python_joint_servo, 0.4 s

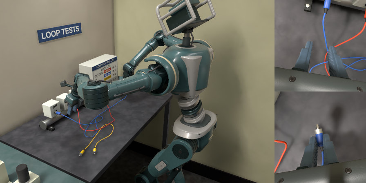R joints 101 15 -128 95 -105 66 -55, 506 -118 849, 32 -26 -91, -64 -77 -1, 12. L joints 110 84 -120 118 -111 63 -132, 442 396 930, 41 6 -91, 13 -99 0, 30. Torso joints 388. Base. Camera -452 1035 1524, 54 -73 -42, -80 -60 2
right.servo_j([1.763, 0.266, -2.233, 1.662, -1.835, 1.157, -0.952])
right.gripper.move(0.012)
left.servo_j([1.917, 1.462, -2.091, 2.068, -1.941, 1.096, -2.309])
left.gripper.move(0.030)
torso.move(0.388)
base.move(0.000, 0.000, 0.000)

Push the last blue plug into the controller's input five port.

right.servo_j([1.751, 0.389, -2.202, 1.692, -1.938, 1.054, -1.279])
right.gripper.move(0.000)
left.servo_j([1.911, 1.460, -2.095, 2.066, -1.947, 1.088, -2.305])
torso.move(0.391)
